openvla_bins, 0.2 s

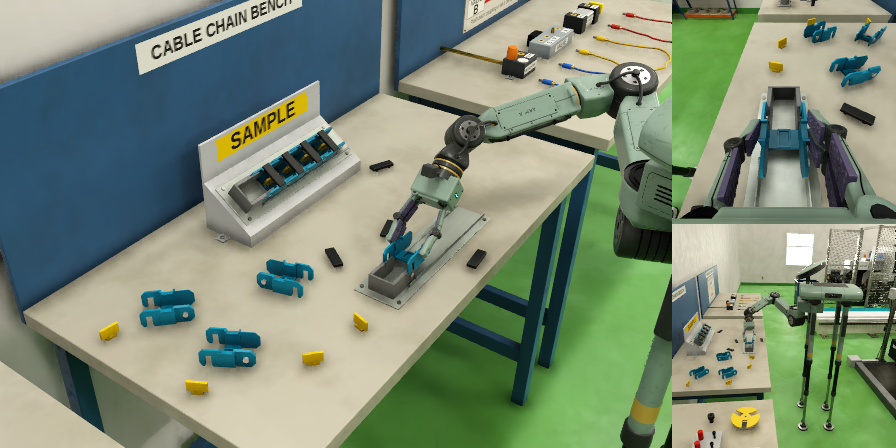R 144 35 1496, -46 87 -20, -81 -32 49, 57. Base. Camera 930, 0 -83 -56

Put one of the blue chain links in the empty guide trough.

128 137 134 128 128 128 97 128 128 128
